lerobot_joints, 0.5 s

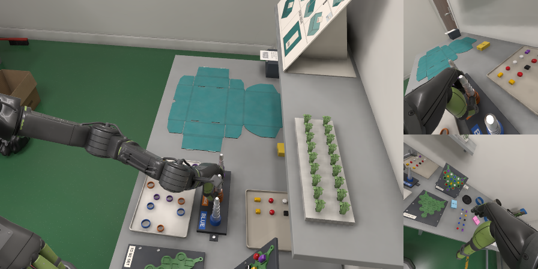R joints 120 36 -81 109 -94 96 -107, 445 -103 334, 0 0 -100, 100 0 0, 96, tips 15 -12 123, 21 106 124, 4 106 125, -13 107 122, -28 104 102. L joints 56 27 -42 70 3 -99 107, 646 360 47, 35 7 -94, -7 -99 -10, 11, tips 17 -28 106, 18 -64 108, 7 -43 69, -10 -41 61, -21 -39 55. Torso joints 348. Base. Camera 787 -288 913, -21 69 -69, 95 30 1
{"right_j1.pos": 119.9, "right_j2.pos": 36.1, "right_j3.pos": -81.3, "right_j4.pos": 109.3, "right_j5.pos": -93.9, "right_j6.pos": 96.2, "right_j7.pos": -107.4, "right_grip.pos": 100, "right_thumb_x.pos": 15.0, "right_thumb_y.pos": -12.0, "right_thumb_z.pos": 123.1, "right_index_x.pos": 21.1, "right_index_y.pos": 105.6, "right_index_z.pos": 124.2, "right_middle_x.pos": 4.0, "right_middle_y.pos": 106.3, "right_middle_z.pos": 125.3, "right_ring_x.pos": -12.5, "right_ring_y.pos": 106.7, "right_ring_z.pos": 121.6, "right_little_x.pos": -28.1, "right_little_y.pos": 104.4, "right_little_z.pos": 102.2, "left_j1.pos": 56.1, "left_j2.pos": 27.0, "left_j3.pos": -42.5, "left_j4.pos": 69.8, "left_j5.pos": 2.9, "left_j6.pos": -98.7, "left_j7.pos": 106.7, "left_grip.pos": 11, "left_thumb_x.pos": 17.3, "left_thumb_y.pos": -27.9, "left_thumb_z.pos": 106.5, "left_index_x.pos": 18.2, "left_index_y.pos": -63.6, "left_index_z.pos": 108.2, "left_middle_x.pos": 6.6, "left_middle_y.pos": -43.4, "left_middle_z.pos": 68.5, "left_ring_x.pos": -9.5, "left_ring_y.pos": -40.7, "left_ring_z.pos": 61.2, "left_little_x.pos": -21.2, "left_little_y.pos": -39.5, "left_little_z.pos": 55.5, "t1.pos": 348.0, "forward.pos": 0.0, "left.pos": 0.0, "turn_left.pos": 0.0}

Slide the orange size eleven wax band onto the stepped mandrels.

{"right_j1.pos": 120.0, "right_j2.pos": 36.1, "right_j3.pos": -81.2, "right_j4.pos": 109.4, "right_j5.pos": -93.9, "right_j6.pos": 96.2, "right_j7.pos": -107.4, "right_grip.pos": 100, "right_thumb_x.pos": 14.9, "right_thumb_y.pos": -12.0, "right_thumb_z.pos": 123.1, "right_index_x.pos": 21.1, "right_index_y.pos": 105.6, "right_index_z.pos": 124.3, "right_middle_x.pos": 3.9, "right_middle_y.pos": 106.3, "right_middle_z.pos": 125.3, "right_ring_x.pos": -12.6, "right_ring_y.pos": 106.7, "right_ring_z.pos": 121.6, "right_little_x.pos": -28.1, "right_little_y.pos": 104.3, "right_little_z.pos": 102.2, "left_j1.pos": 49.5, "left_j2.pos": 32.4, "left_j3.pos": -40.7, "left_j4.pos": 84.1, "left_j5.pos": 4.1, "left_j6.pos": -105.1, "left_j7.pos": 108.9, "left_grip.pos": 24, "left_thumb_x.pos": 16.5, "left_thumb_y.pos": -20.5, "left_thumb_z.pos": 107.2, "left_index_x.pos": 17.1, "left_index_y.pos": -73.6, "left_index_z.pos": 108.2, "left_middle_x.pos": 6.6, "left_middle_y.pos": -43.4, "left_middle_z.pos": 70.6, "left_ring_x.pos": -9.5, "left_ring_y.pos": -40.7, "left_ring_z.pos": 62.7, "left_little_x.pos": -20.5, "left_little_y.pos": -38.9, "left_little_z.pos": 56.2, "t1.pos": 347.7, "forward.pos": 0.0, "left.pos": -0.1, "turn_left.pos": 0.0}
